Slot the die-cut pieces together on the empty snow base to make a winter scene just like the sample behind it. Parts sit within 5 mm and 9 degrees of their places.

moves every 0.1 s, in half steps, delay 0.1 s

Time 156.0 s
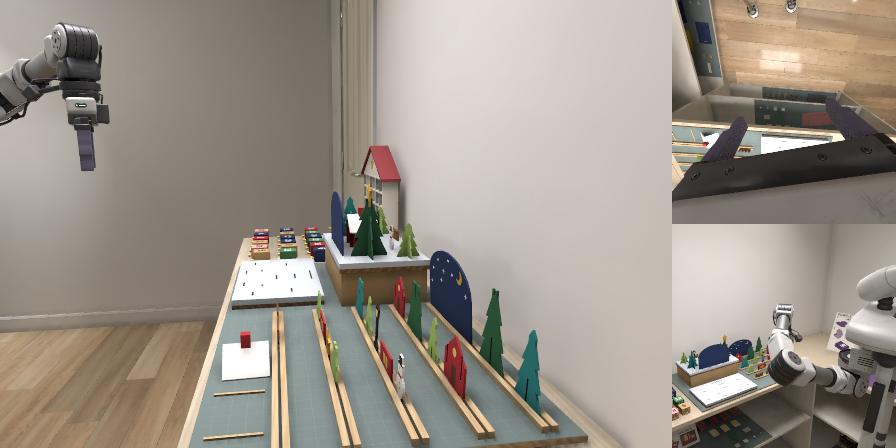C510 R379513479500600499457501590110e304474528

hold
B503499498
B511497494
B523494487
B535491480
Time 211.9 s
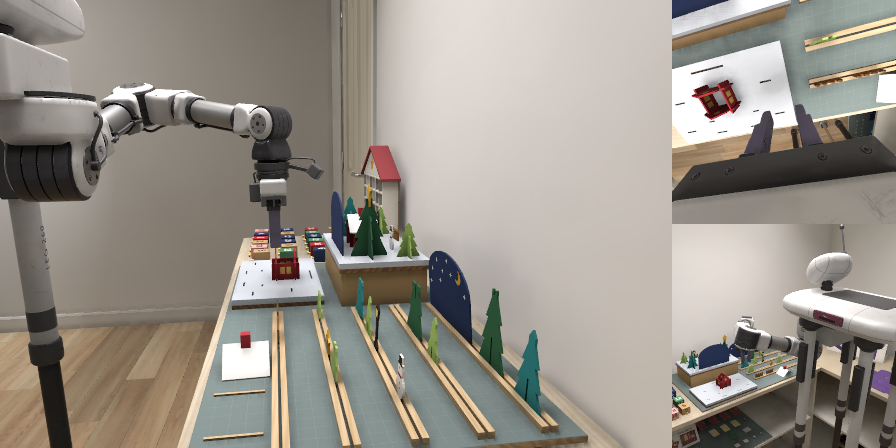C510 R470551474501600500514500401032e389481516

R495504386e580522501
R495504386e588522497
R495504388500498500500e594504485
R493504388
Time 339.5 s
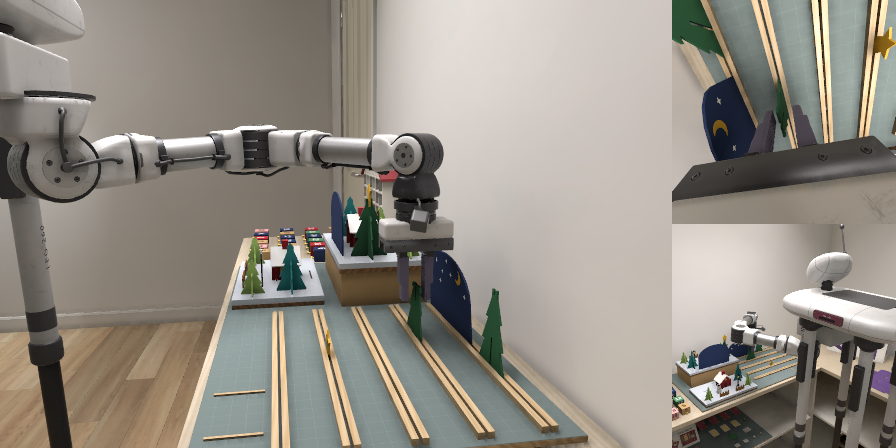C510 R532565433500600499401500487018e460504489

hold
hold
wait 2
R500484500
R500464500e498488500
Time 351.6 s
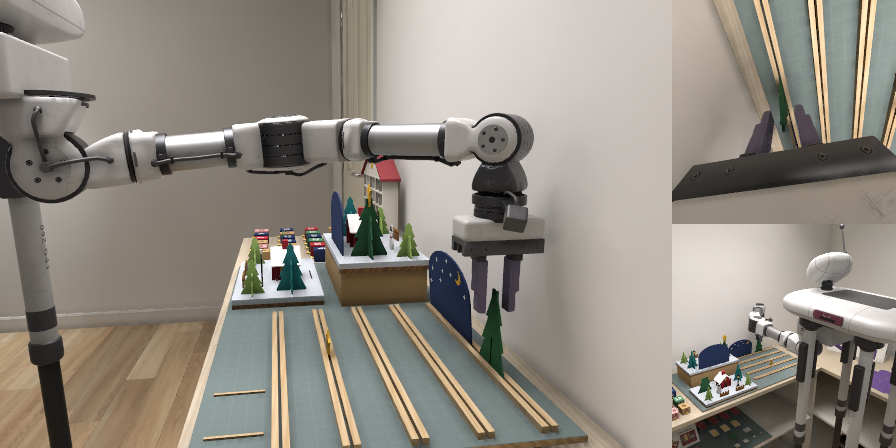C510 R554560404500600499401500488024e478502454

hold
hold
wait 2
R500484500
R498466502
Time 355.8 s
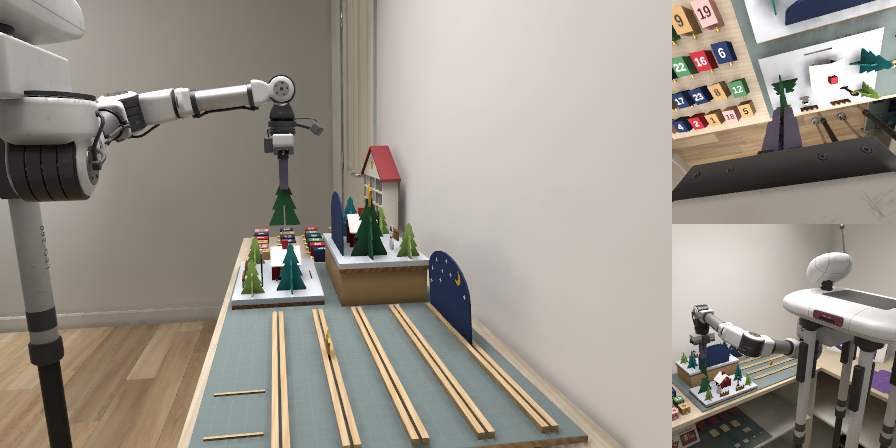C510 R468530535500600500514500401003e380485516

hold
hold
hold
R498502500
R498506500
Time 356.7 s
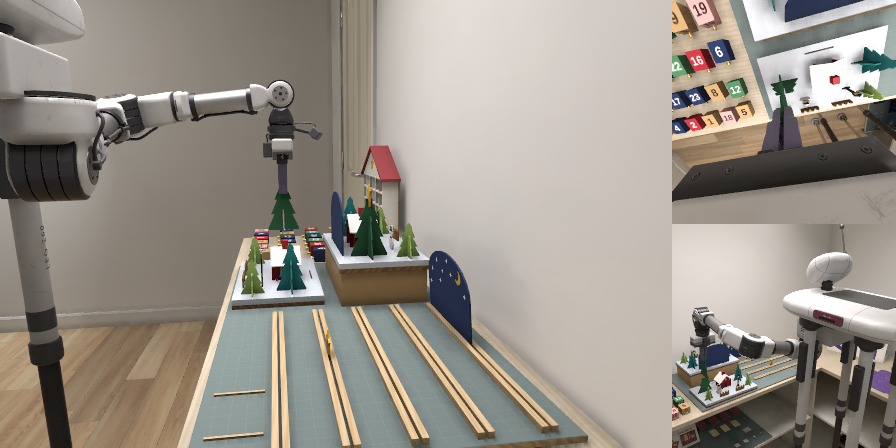C510 R467532535500600500514500401003e379486517

R500508500
R500506500
R500506500
R500508500
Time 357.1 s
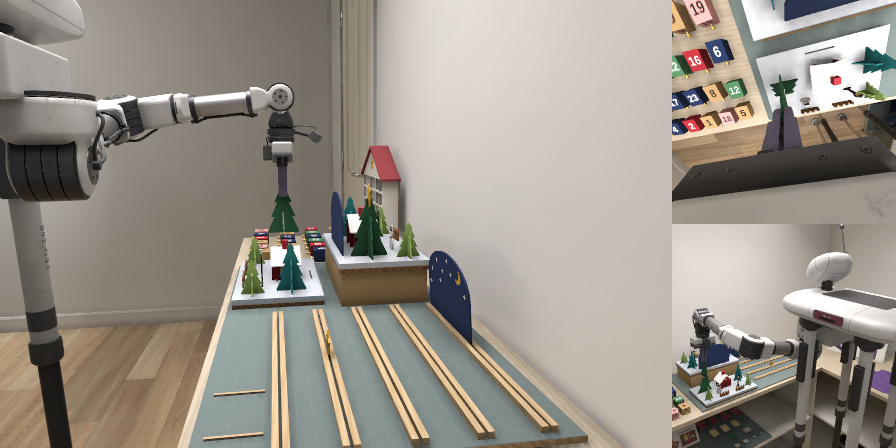C510 R467534535500600500514500401003e379487517

R500510500
R500512500
R500512500
R500512500
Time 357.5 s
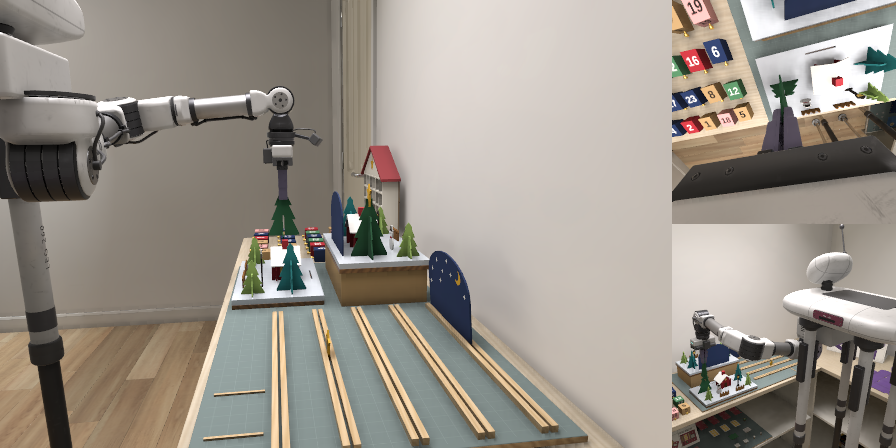C510 R467536535500600500514500401003e379488517

R500512500
R500512500
R500512500
R500512500
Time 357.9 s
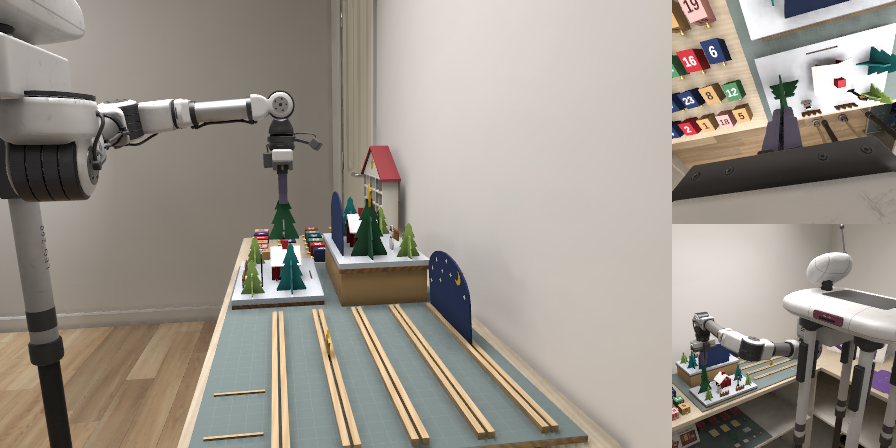C510 R467538535500600500514500401003e379489517

R500512500
R500512500
R500512500
R500512500
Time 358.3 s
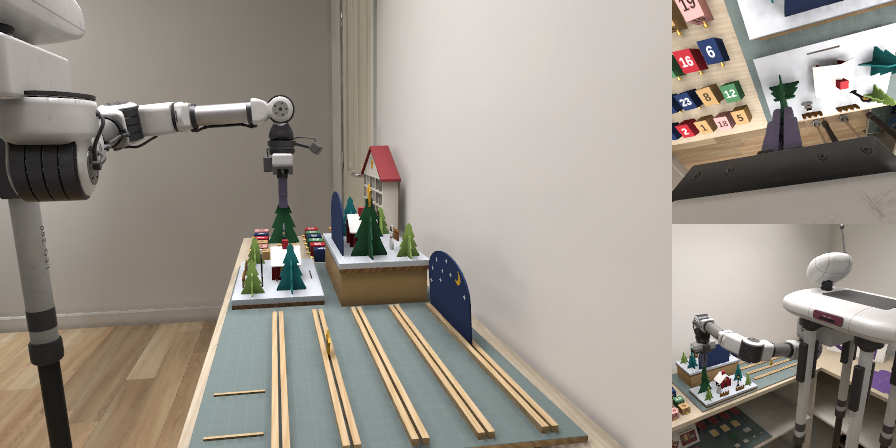C510 R467541535500600500514500401003e378490517

R500512500
R500512500
R502512500
R502512500
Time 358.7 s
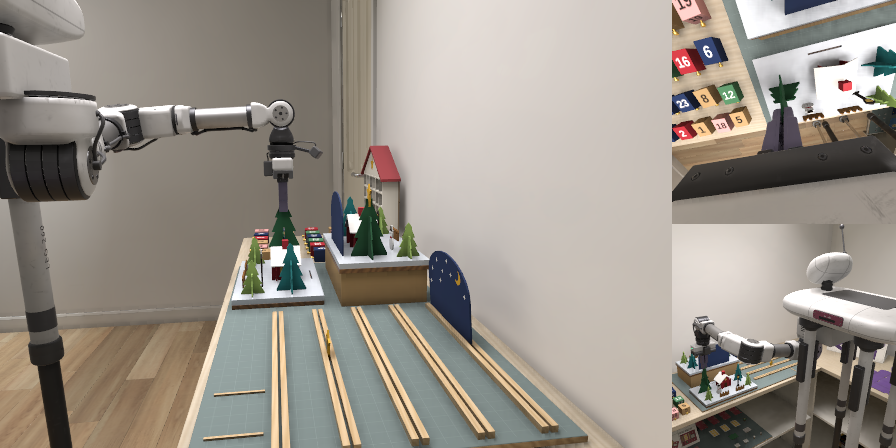C510 R467544535500600500514500401003e378491518

R502512500
R500512500
R500512500
R502512500
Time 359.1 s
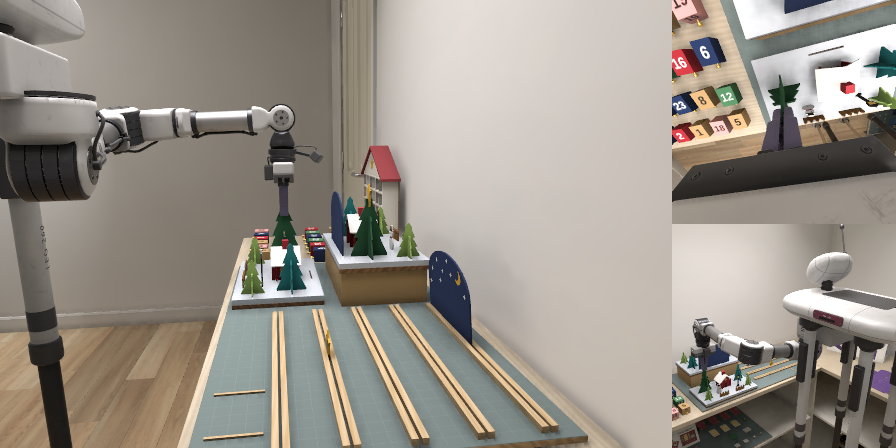C510 R467546535500600500514500401003e378492518

R502512500
R502512500
R500512500
R500512500
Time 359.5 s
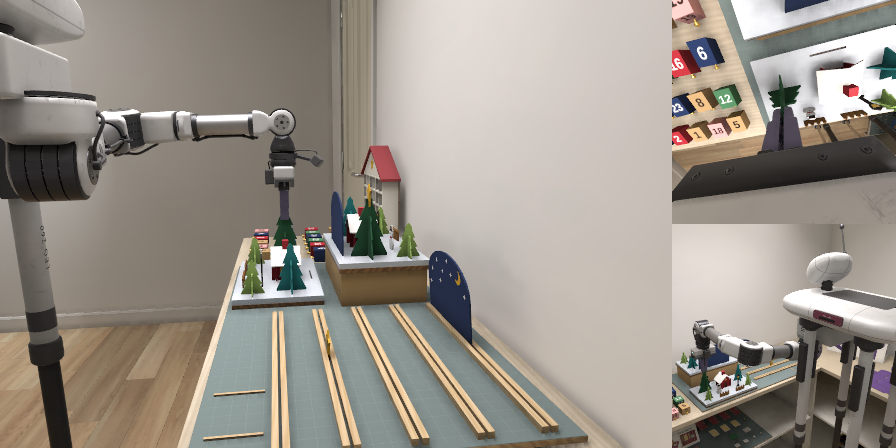C510 R468548535500600500514500401003e378494518

R500512500
R502512500
R502512500
R502512500
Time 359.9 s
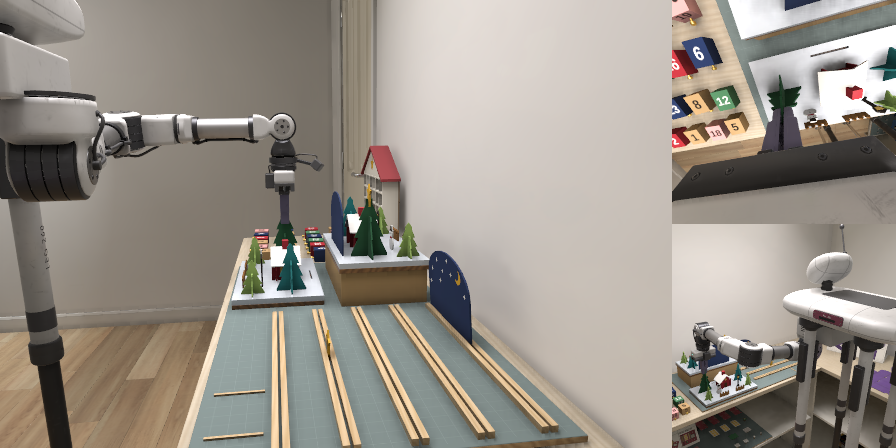C510 R468551535500600500514500401003e379495518

R500512500
R500512500
R500512500
R500510500
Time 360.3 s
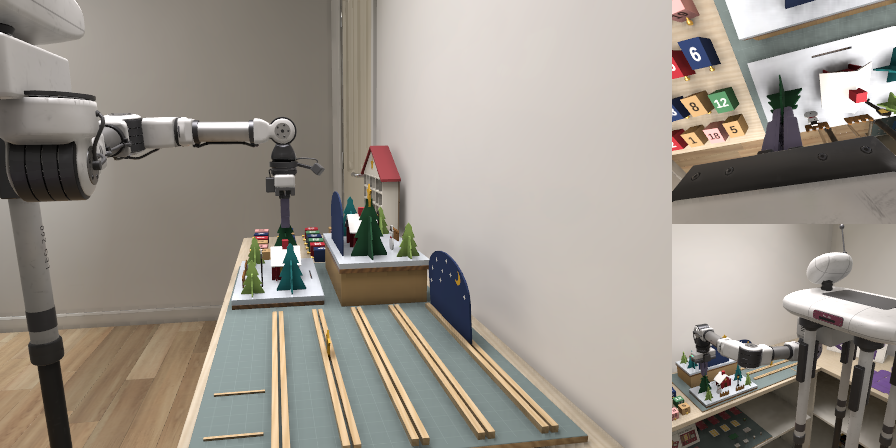C510 R468553535500600500514500401003e379496519

R500508500
hold
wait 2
R500500500500502500521
hold
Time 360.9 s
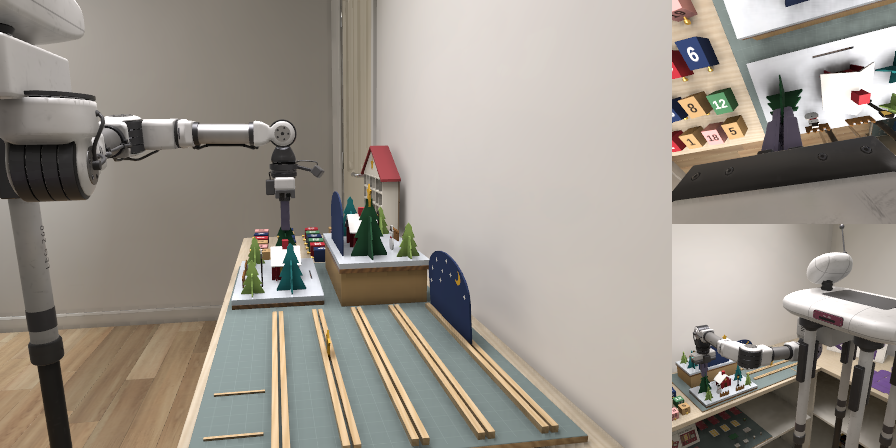C510 R468555535500600500514500401003e379497519

hold
hold
hold
hold
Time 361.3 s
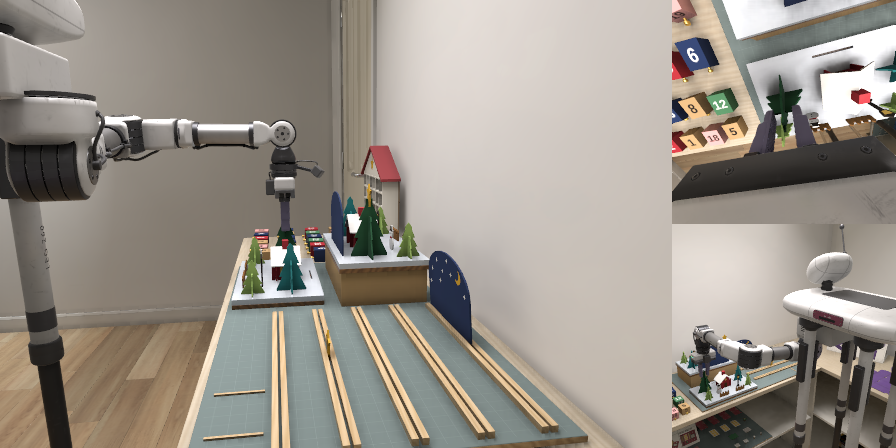C510 R468555535500600500513500401024e379497519

hold
hold
R500484500
R500464498
R502442496
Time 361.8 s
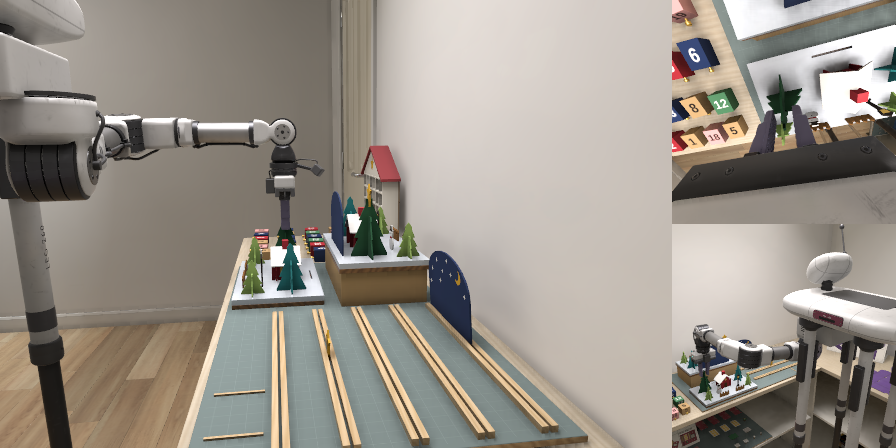C510 R468553535500600500513500401024e379496519

R504432488500502500500
R510442460500508500500
R517464430500518500500
R523488406500528500500
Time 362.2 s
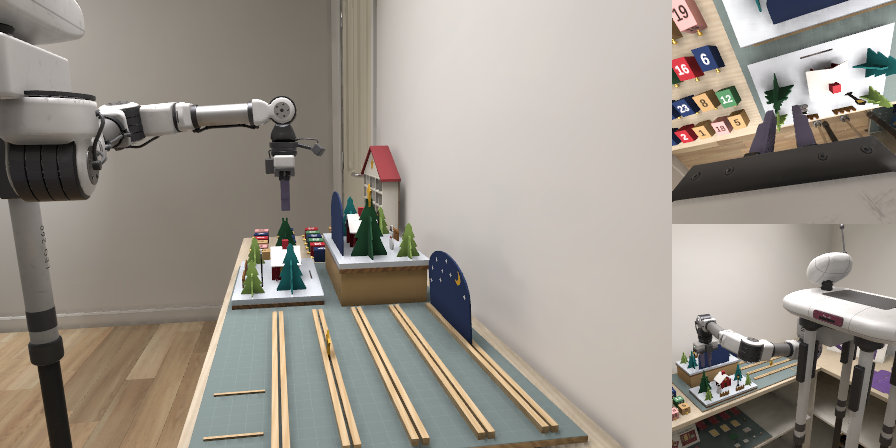C510 R469541529500600500509500400024e379490518

R525500394498534500500
R525510392498538500500
R525514396500540500500e534512506
R525516402500540500500
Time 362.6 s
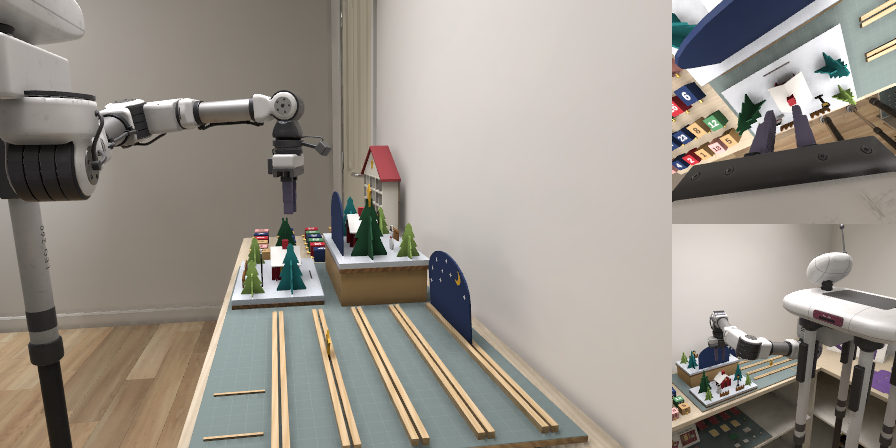C510 R474541508500600500484500401024e383489518

R523514408498540500500
R521512412498542500500
R519512414500542500500
R519512416500540500500
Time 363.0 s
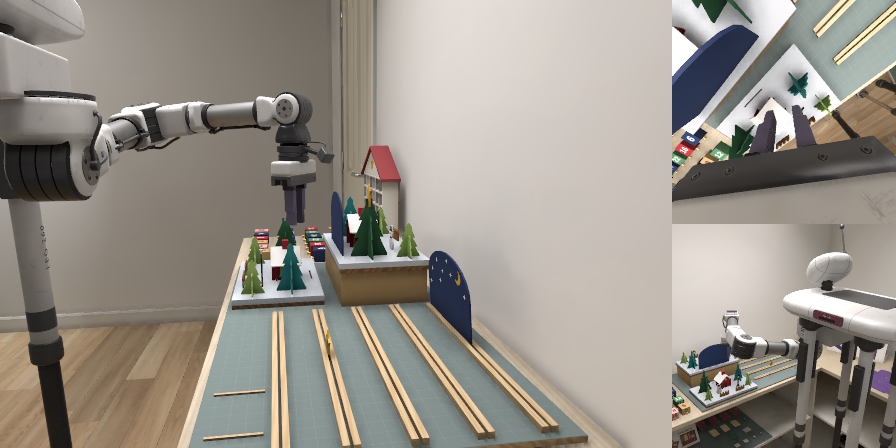C510 R479544489500600500456500410024e392491519

R521512416498540500500
R521512416498540500500
R519514416500540500500
R519514416500540500500
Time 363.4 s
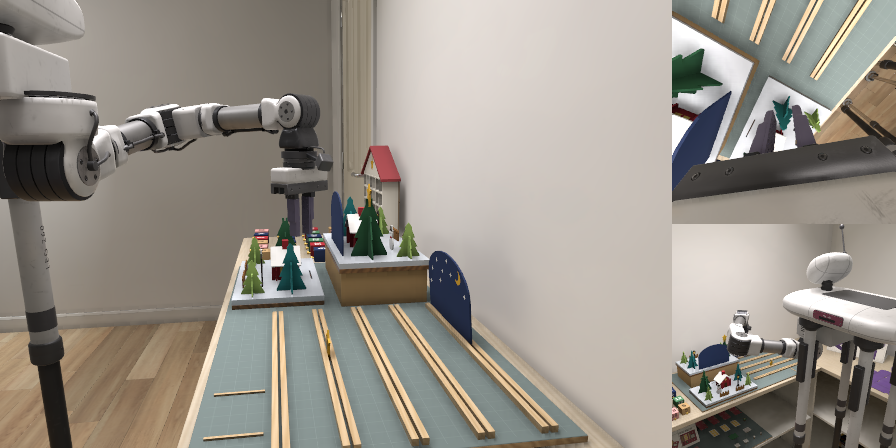C510 R482546474500600500435500424024e403492518

R521512416500540500500
R521512412498540500500
R523512410498540500500
R523514404500540500500
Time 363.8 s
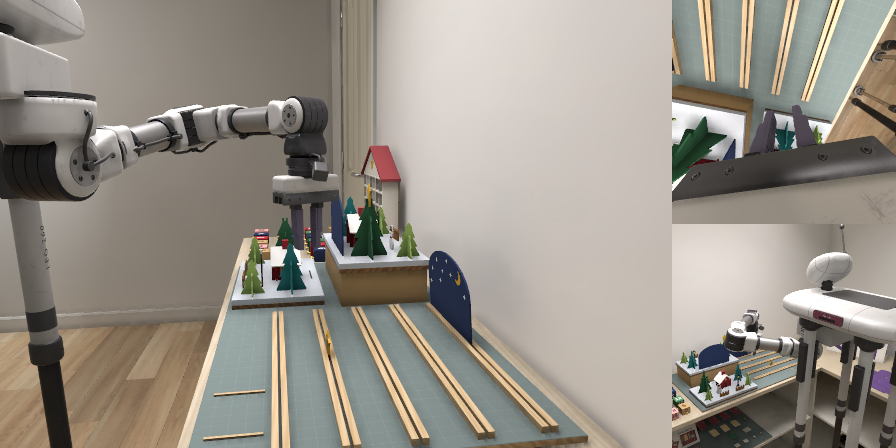C510 R486549457500600500416500445024e417493515

R525516400500540500500
R525518394500540500500
R527522390498536498500
R525530394500530498500
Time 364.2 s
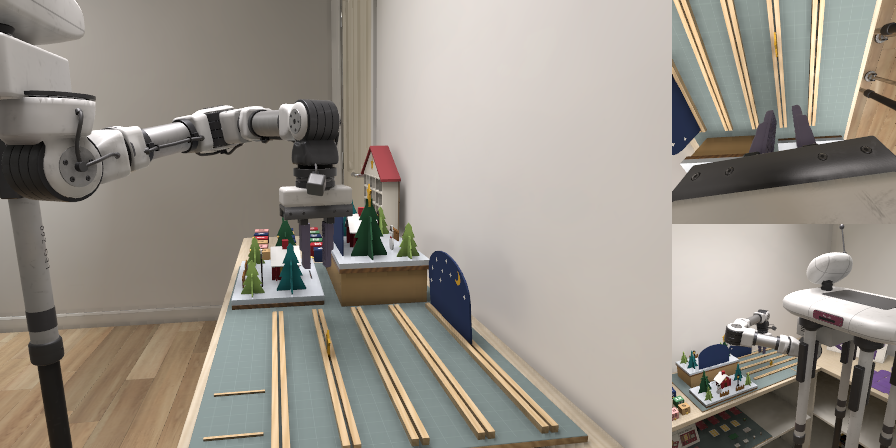C510 R491552436500600500404500471024e436494507

R521542406500522500500
R515552434500512500500
R508556464e530534480
R504546488e512532494
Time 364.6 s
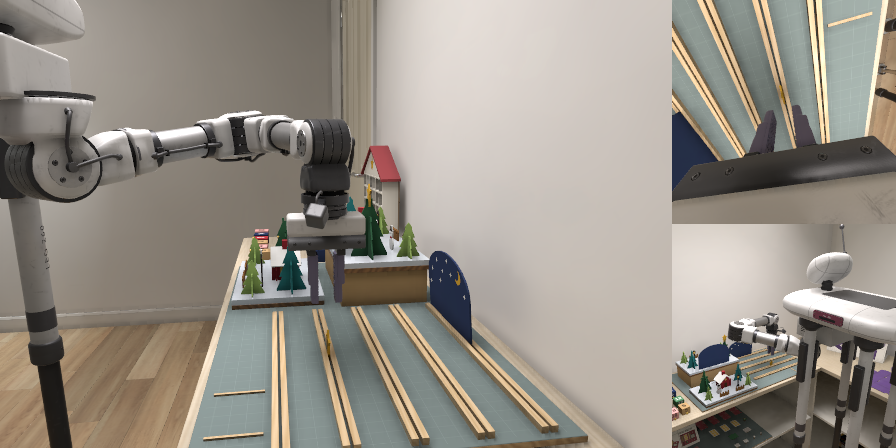C510 R496562416500600500401500488024e452497496

R500532498
R500518500
R500512500
hold
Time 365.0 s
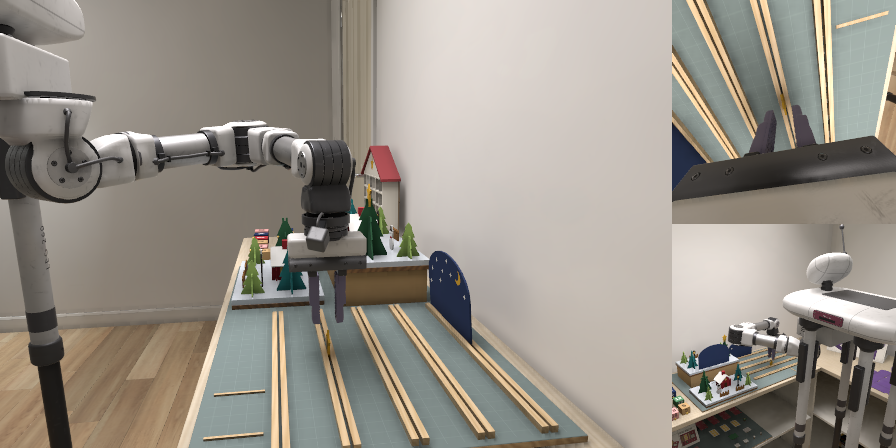C510 R496568415500600500401500487024e454502495

hold
hold
R500512498
R500524496498498500500
R500538496
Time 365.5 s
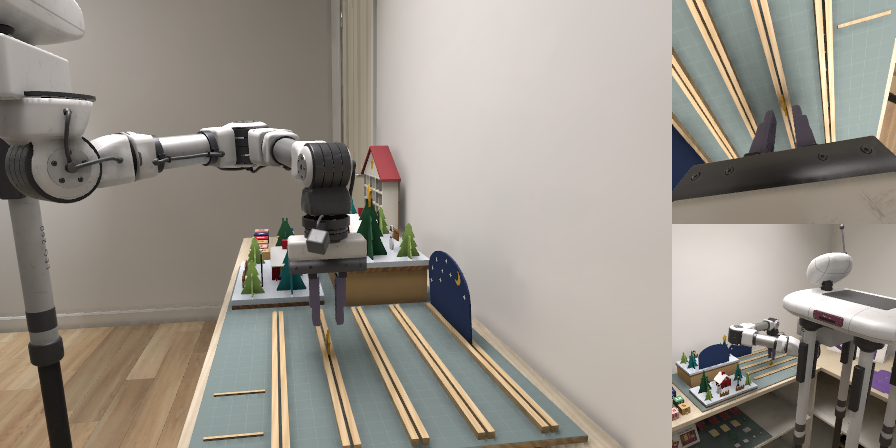C510 R496568415500600500401500487024e454502495

R500542498
R500532498
R500518500
hold
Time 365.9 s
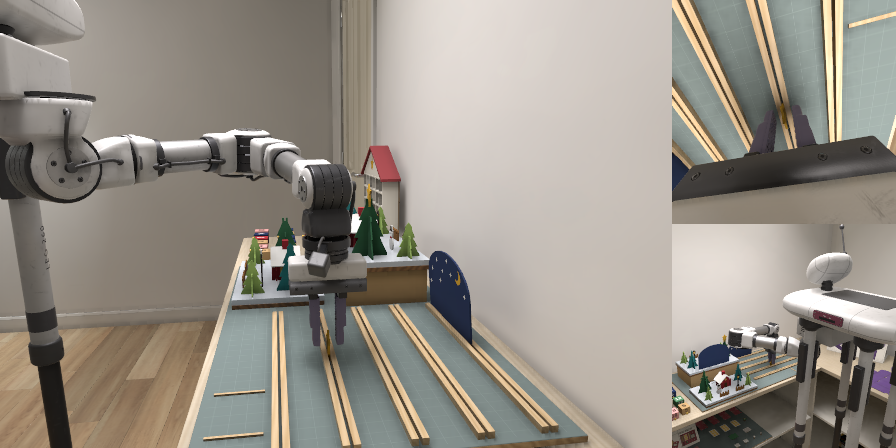C510 R496577415500600499401500486024e454506495

hold
R500500500500500500476
hold
hold
hold
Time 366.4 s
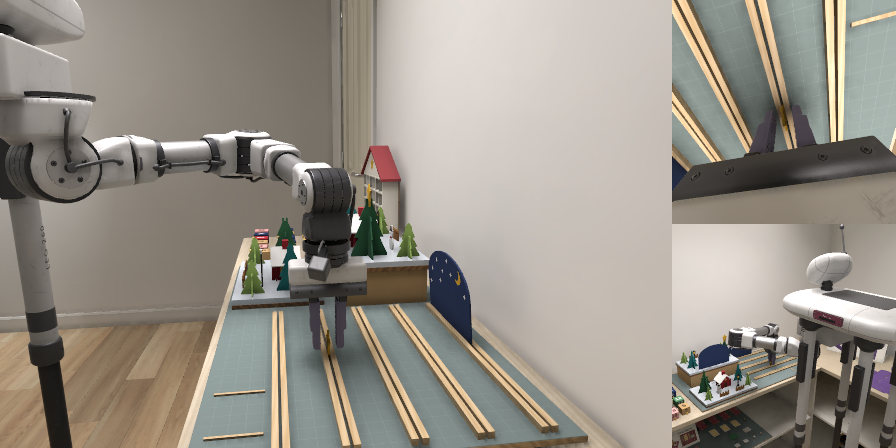C510 R496577415500600499401500486024e454507495

hold
hold
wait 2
R500484500
R500464504
